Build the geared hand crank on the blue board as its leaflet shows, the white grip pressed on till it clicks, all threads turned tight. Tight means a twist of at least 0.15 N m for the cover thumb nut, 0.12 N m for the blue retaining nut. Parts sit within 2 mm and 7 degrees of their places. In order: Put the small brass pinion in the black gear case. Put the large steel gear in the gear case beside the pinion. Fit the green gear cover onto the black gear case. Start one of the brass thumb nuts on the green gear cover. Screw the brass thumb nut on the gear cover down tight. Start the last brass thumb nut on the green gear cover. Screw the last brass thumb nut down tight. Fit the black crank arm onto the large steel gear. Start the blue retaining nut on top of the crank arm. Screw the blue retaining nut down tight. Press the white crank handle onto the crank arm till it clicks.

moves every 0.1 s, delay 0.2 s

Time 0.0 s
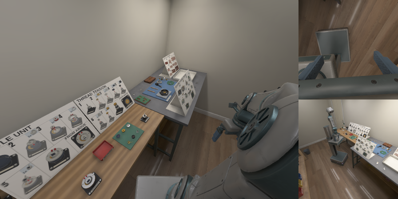C539 R596618314500600500600500499110e540524256

hold
R500498500
R500492500e500492500
R500484500e500483500
R500477500e500477500
R500472500e499477499
R500472500e499477498
R500475500e500477499
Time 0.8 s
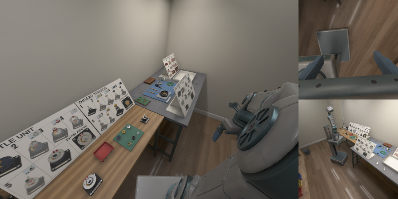C539 R596617314499600500600501499110e540524256

R500478500e500477500
R500478500e500477501
R500478500e500477501
R500478500e500477500
R500479500e501477500
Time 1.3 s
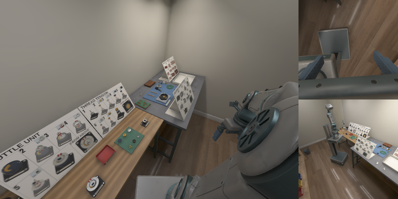C539 R596616314499600500600501499110e539523256

R500483500e502477502
R500490500e501484502
hold
hold
hold
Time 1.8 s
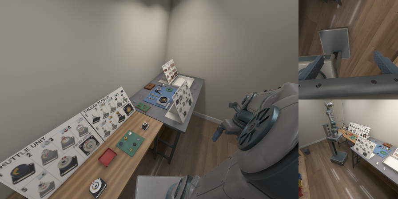C539 R596618314500600500600500499110e540524257

hold
hold
B500500499
B500500494
B500500484
B500500472
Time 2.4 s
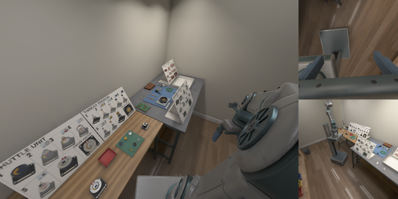C539 R596618314500600500600500499110e540524256

R501500500 B500500460
R501500499 B500500451
B500500443
B500500435
B500500428
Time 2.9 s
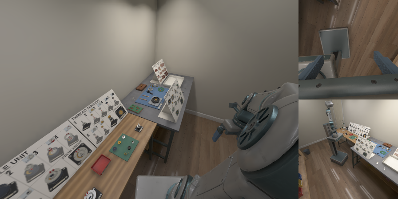C539 R597618314499600499600501499110e540524256

B500500422
B500500418
B500500414
R501500500 B500500411
B500500410
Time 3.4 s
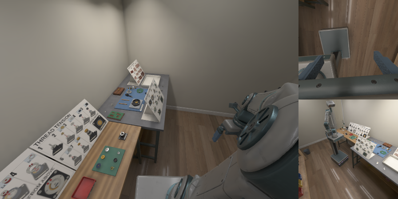C539 R597618314499600500600501499110e539524256

B500500411
B500500413
B500500416
B500500421
B500500427
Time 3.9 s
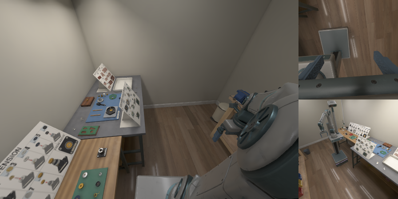C539 R597618314499600500600501499110e540524257

B500500435
R499500500 B500500443
B500500452
B500500462
B500500472
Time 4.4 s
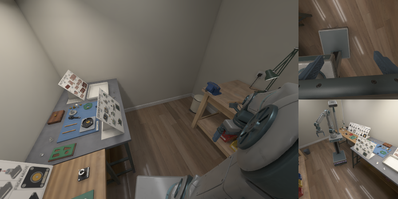C539 R597618314499600500600501499110e540524257

B500500483
R499500501
hold
hold
hold
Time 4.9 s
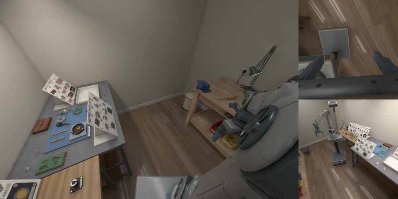C539 R596618314499600500600501499110e540524257

B500500500
B502500500
B506500501
B511500502
B518500503
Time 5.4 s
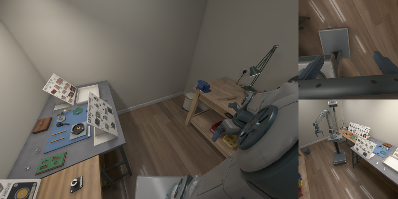C539 R596618314499600500600501499110e540524257

B524500505
B531500507
B536500508
B542500509
B546500509
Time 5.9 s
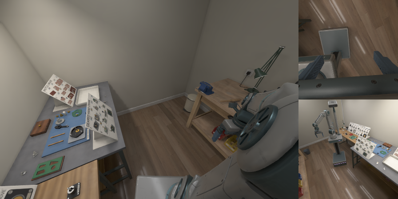C539 R596618314499600500600501499110e540524257

B552501511
B556501512
B561501512
B565501511
B569501512
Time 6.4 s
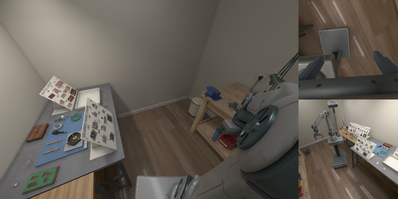C539 R596618314499600500600501499110e540524254

B571501514
B574501514
B576501515
B579501515
B580501515
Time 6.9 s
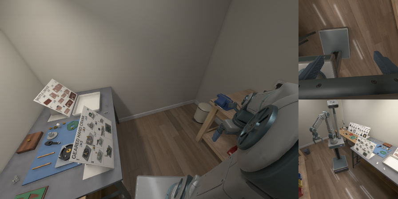C539 R596618314499600500600501499110e540524257

B581501516
B581501516
B581501516
B580501516
B579501516
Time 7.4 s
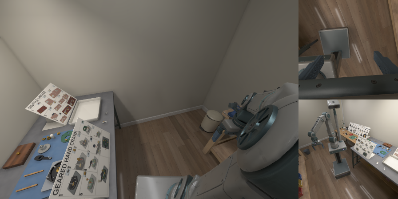C539 R596618314499600500600501499110e540524253

B578501515
B576501515
B574501515
B571501514
B567501513
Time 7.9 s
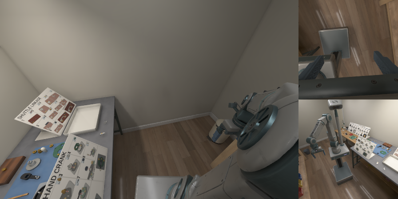C539 R596618314499600499600501499110e540524253

B563501512
B559501511
B555501510
B550501509
B545501508
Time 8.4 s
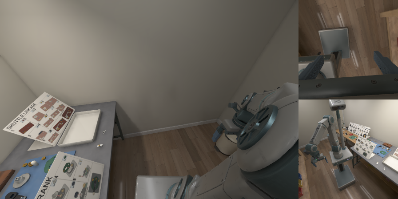C539 R596618314499600499600501499110e540524256

B540500506
B534500505
B528500505
B522500506
B517500504
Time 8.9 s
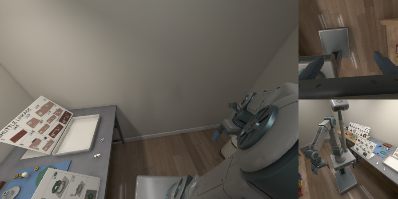C539 R596618314499600499600501499110e540524256

B510500502
B505500502
B502500504
B504500510
B507500517
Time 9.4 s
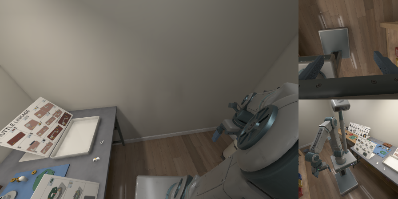C539 R596618314499600500600501499110e540524257

B510501525
B513501531
B516501538
R499500501 B519501543
B521501549
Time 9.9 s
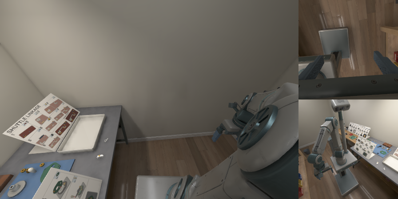C539 R596618314499600500600501499110e540524257

B523501554
B526502560
B528502566
B530502570
B532502573
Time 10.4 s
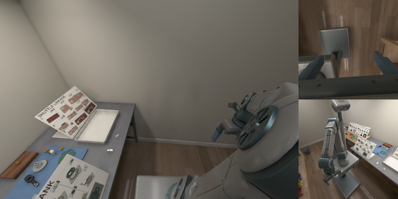C539 R596618314499600500600501499110e540524257

B534503577
B535503582
B536503585
B537503586
B539504590
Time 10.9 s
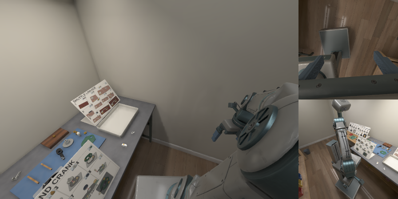C539 R596618314499600499600501499110e540524257

B539504591
R499500501 B539504592
B539504590
B540504591
B540504591
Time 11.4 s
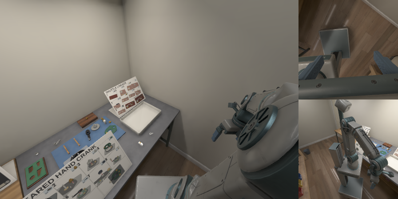C539 R596618315499600500600501499110e540524257

B539504590
B537504589
B536504586
B536504583
B535503579
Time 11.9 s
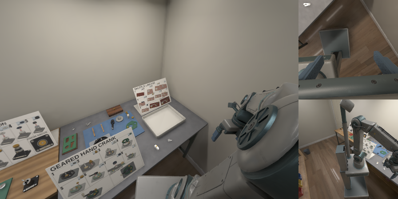C539 R596618314499600499600501499110e540524257

R500500500 B533503575
B531503571
B529503567
B527503561
B525502555
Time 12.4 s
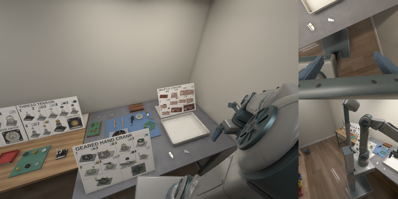C539 R596618314499600499600501499110e540524257

B523502549
B520502543
B517502539
R501500499 B514502532
B512501526
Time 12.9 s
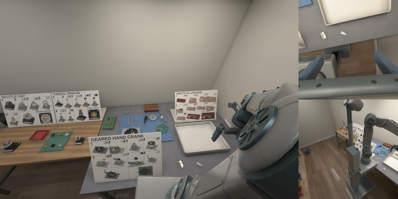C539 R596618314499600499600501499110e540524256

B509501520
B506501515
B503501509
hold
hold
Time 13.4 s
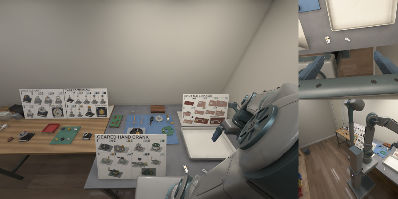C539 R596618314500600499600500499110e540524257

hold
R489500505 B500500500
R477500511501500500500
R462500517502499500500
R453500521502499500500
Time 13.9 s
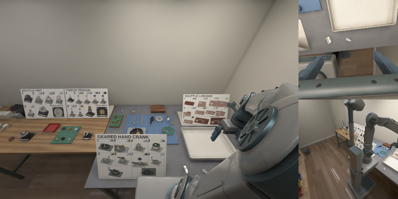C539 R592618316499600500600501499110e539524255

R448500523502499500500
R446500525503500500500
R446500525503500500500
R446499524503499501500
R446500524502499501500
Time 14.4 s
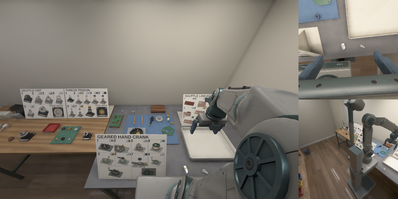C539 R567618327501600504600499500110e535525250

R446500525503499501500
R445500525
R446499525503499501500
R448500524
R452500522503499500500
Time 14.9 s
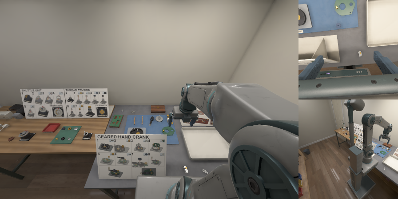C539 R543618338500600507600500501110e535525252

R462500517
R473499512
R486500506501500501500
R495500503
hold
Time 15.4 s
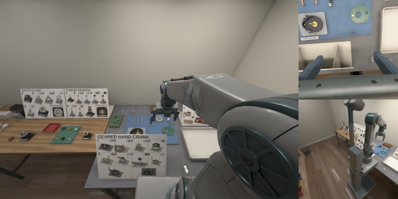C539 R524618346500600510600499502110e537524260

hold
hold
R504508508499500500460
R507516518499500500460
R512527530499500500460
R514533537499500500460
